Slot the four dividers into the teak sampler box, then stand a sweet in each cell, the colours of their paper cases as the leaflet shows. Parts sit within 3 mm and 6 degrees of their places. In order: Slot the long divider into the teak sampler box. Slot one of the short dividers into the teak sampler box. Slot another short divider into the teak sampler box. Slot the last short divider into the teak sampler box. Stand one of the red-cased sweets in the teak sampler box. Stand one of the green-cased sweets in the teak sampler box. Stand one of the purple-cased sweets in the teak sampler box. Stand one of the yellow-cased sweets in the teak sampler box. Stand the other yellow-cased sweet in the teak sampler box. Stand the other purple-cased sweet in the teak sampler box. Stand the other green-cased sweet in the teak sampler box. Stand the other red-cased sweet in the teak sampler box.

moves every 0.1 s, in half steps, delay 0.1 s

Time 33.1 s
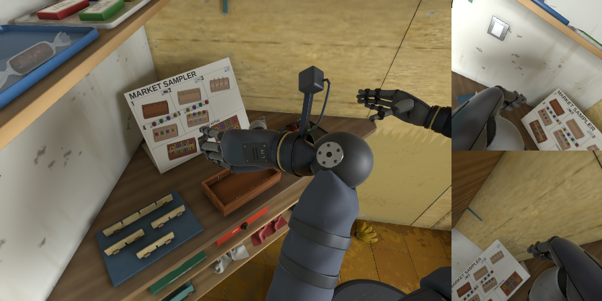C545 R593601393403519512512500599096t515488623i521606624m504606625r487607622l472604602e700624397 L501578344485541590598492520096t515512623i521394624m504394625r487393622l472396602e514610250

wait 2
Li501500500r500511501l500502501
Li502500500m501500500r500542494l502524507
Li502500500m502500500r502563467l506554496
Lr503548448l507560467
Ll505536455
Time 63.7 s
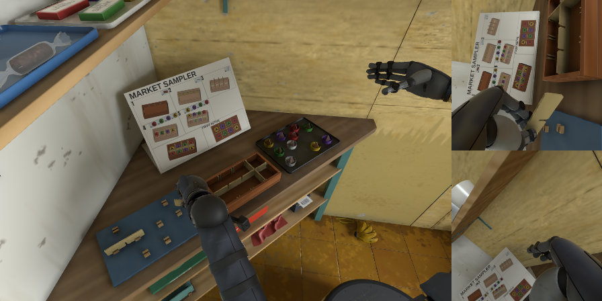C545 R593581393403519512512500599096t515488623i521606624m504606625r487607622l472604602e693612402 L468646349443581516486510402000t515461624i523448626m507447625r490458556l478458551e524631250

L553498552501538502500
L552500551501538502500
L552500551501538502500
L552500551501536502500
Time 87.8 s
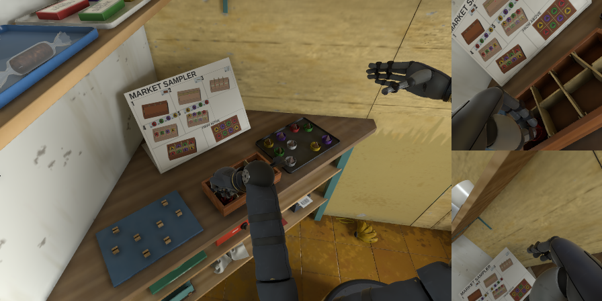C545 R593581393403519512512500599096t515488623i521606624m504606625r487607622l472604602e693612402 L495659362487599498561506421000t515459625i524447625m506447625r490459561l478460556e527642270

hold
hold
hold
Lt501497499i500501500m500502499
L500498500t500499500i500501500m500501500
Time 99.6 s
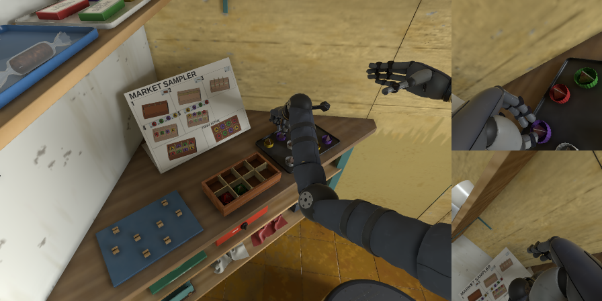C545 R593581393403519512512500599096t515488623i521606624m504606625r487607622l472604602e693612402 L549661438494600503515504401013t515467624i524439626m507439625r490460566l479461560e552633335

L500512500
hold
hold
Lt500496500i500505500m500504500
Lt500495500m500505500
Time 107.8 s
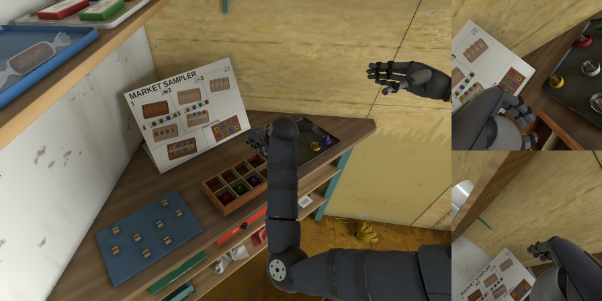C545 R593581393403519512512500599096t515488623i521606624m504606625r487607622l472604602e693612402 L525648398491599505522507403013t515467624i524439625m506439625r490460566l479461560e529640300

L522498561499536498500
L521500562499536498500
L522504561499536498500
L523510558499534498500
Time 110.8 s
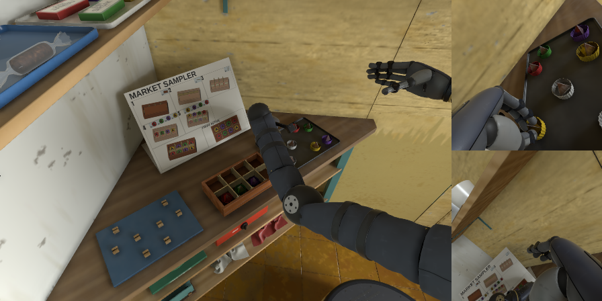C545 R593581393403519512512500599096t515488623i521606624m504606625r487607622l472604602e693612402 L535664429497600506450503413002t515462624i524445626m506446625r490460566l479461560e541627331

Lt500499499m500501499
Lt501496498i499503498m499502498r500500498l500500499
Lr500500497l500500497
L500500500t501495499i499504499m500503500r500500497
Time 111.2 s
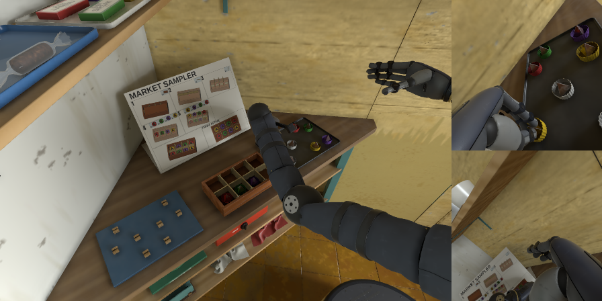C545 R593581393403519512512500599096t515488623i521606624m504606625r487607622l472604602e693612402 L535664429497600506450503413000t515461624i524448626m506448625r490460566l479461559e541627331

L500490500m500503500r500500497l500500498
L500478500
L500464497500496500500t500495499r500499498l500499498
L499456488500488500500
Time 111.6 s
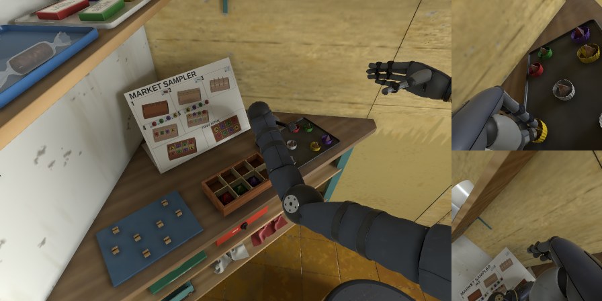C545 R593581393403519512512500599096t515488623i521606624m504606625r487607622l472604602e693612402 L535662429497600506450503413000t515461625i524449626m506449626r490460562l479461556e541627331

L497456480501482502500
L495464474503476500500
L494470469503470500500
L496472465501466502500
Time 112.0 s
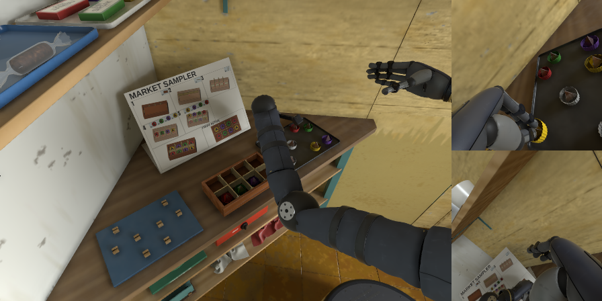C545 R593581393403519512512500599096t515488623i521606624m504606625r487607622l472604602e693612402 L535653425495600506462504408000t515461625i524450626m506449626r490459561l478460555e537628326

L495476461501466502500
L493480458501466502500
L493486455501464502500
L494490454501464502500
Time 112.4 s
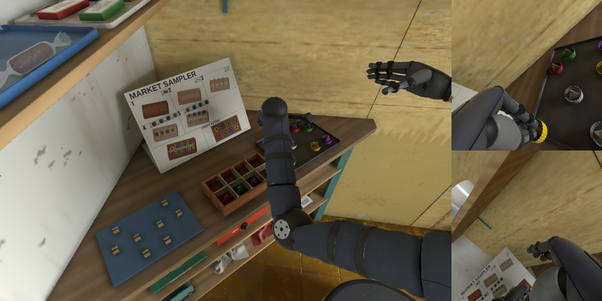C545 R593581393403519512512500599096t515488623i521606624m504606625r487607622l472604602e693612402 L533648417493600507486506401000t515461625i524450626m506449626r490459561l478460555e533633318

L492492453503466500500
L492494453501466502500
L492500451501464502500
L494502449501464502500
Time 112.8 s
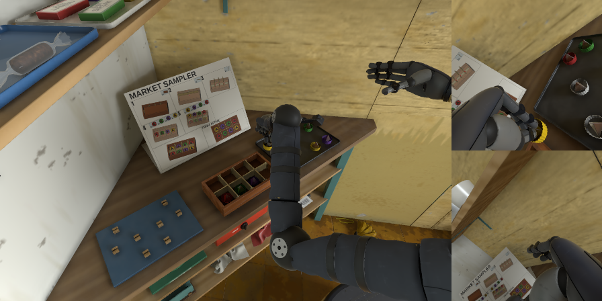C545 R593581393403519512512500599096t515488623i521606624m504606625r487607622l472604602e693612402 L532646407490599506513508401000t515461625i524450626m506449626r490459561l478460555e532637310

L494504449501466502500
L493506452501466502500
L492510453501464502500
L493514455501464502500t501494498
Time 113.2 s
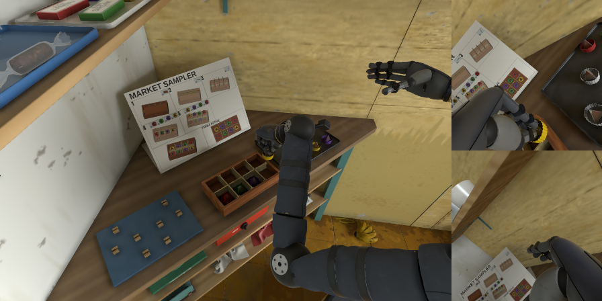C545 R593581393403519512512500599096t515488623i521606624m504606625r487607622l472604602e693612402 L530647396488599505538510408000t515461625i524450626m506449626r490459561l478460555e532642302

L495516461500468500500
L496516468498476501500
L497512480498484501500
hold
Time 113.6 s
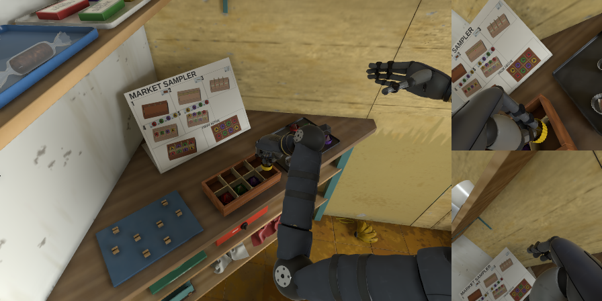C545 R593581393403519512512500599096t515488623i521606624m504606625r487607622l472604602e693612402 L529650387486599503558511419000t515460625i524450626m506449626r490459561l478460555e533645298

hold
hold
L500512500502498499500
L502526499503496498500
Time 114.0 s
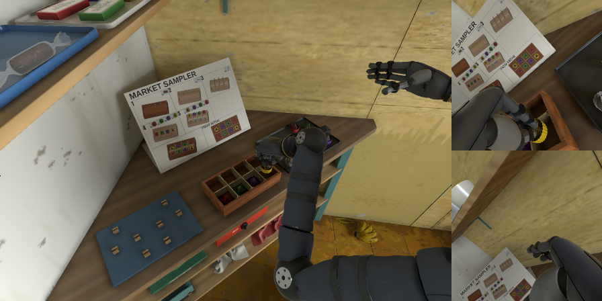C545 R593581393403519512512500599096t515488623i521606624m504606625r487607622l472604602e693612402 L528651386486599502561511421000t515460625i524450626m506449626r490459561l478460555e533646297

L500532497503498498500
L500528500
L499526498
L500522500
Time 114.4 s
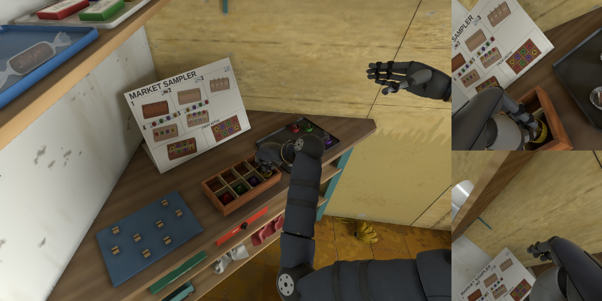C545 R593581393403519512512500599096t515488623i521606624m504606625r487607622l472604602e693612402 L528657386487599504562511423000t515460625i524450626m506449626r490459561l478460555e535648294

L500514500
hold
hold
Lt501496499i500502500
L500498500t500499500i500501500m500501500
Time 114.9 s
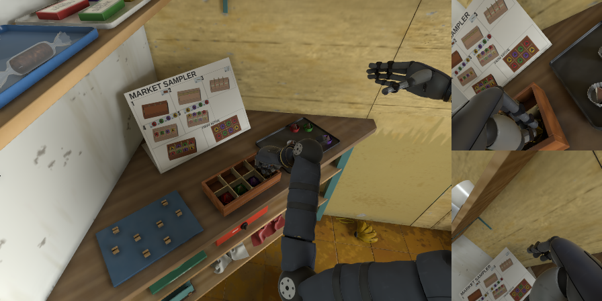C545 R593581393403519512512500599096t515488623i521606624m504606625r487607622l472604602e693612402 L528660386487599504562511422000t515460625i524450626m506449626r490459561l478460555e535649293

Lt500501500i500499500m500499500
L500496500t500502500i500496501m500498500
Lt500503500i500495501m500496500
L500496500t500504500i499496500m500495500
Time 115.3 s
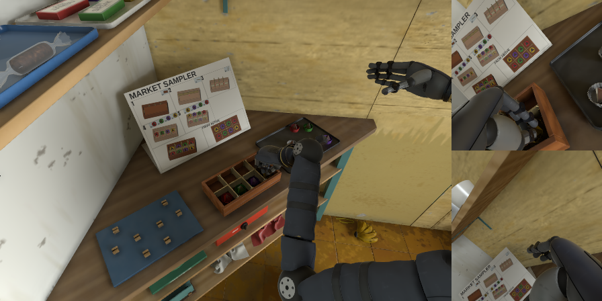C545 R593581393403519512512500599096t515488623i521606624m504606625r487607622l472604602e693612402 L528659386487599504562511422000t515462625i524447626m506447626r490459561l478460555e535649293

L500494500t500506500i499492499m500492500r500500502l500500502
L501488502t500504499i500493499
L508474504500502500500t500502500r500500503e493488513
L515458509500506500500i500499500l500500502
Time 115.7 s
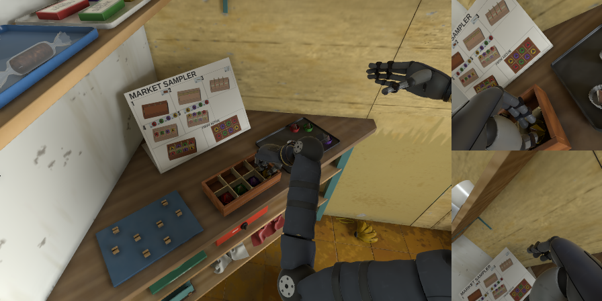C545 R593581393403519512512500599096t515488623i521606624m504606625r487607622l472604602e693612402 L529658386487599504562511422013t515467624i524439625m506439626r490459563l478460557e535649294

L529458521499514498500r500500502
L546470533499522498500r500500502
L563480545497530500500l500501501
L576486555496534498500r500501501
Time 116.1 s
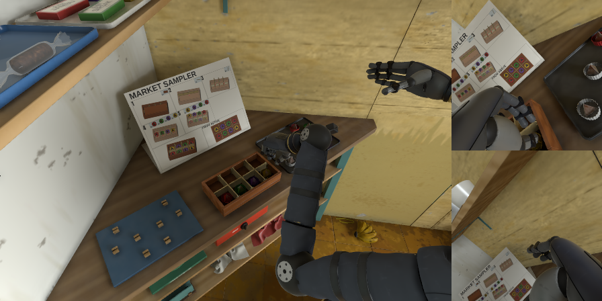C545 R593581393403519512512500599096t515488623i521606624m504606625r487607622l472604602e693612402 L536650392488599505552511415014t515468625i523439625m506439626r490459565l478460558e535646300

L580492557496536498500
L581496559498536497500l501500501
L583498558499538498500
L583500558499538498500
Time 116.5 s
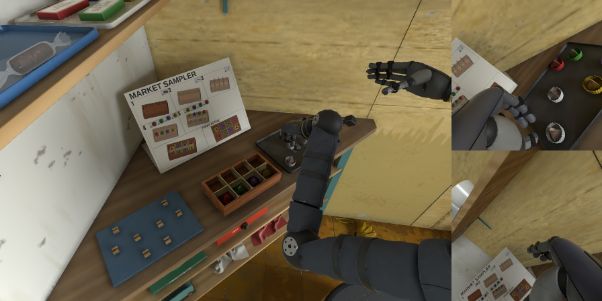C545 R593581393403519512512500599096t515488623i521606624m504606625r487607622l472604602e693612402 L553648404491599505527507404014t515468625i523439625m506439626r490460566l479461559e540644312

L580504557498536497500
L576510555498536497500
L570524552499536498500
L563538545499534498500
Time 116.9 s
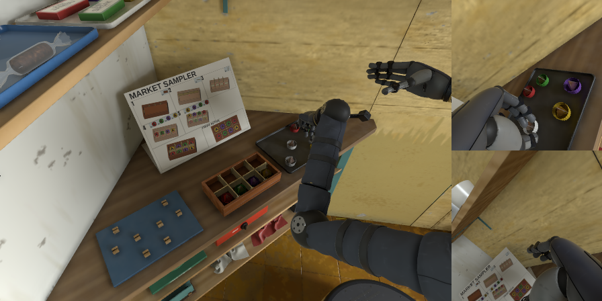C545 R593581393403519512512500599096t515488623i521606624m504606625r487607622l472604602e693612402 L571650417493600505500505400014t515468625i523439625m506439626r490460566l479461560e546641323

L549542533498530497500
L532540521499522498500
L513524510502512499500
L504508502
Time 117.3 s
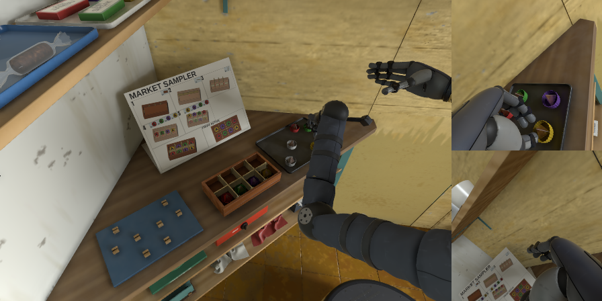C545 R593581393403519512512500599096t515488623i521606624m504606625r487607622l472604602e693612402 L580658423495600504480503402014t515468625i523439625m506439626r490460566l479461560e552641328

L500500500
hold
L500502500
L499514498500502500500
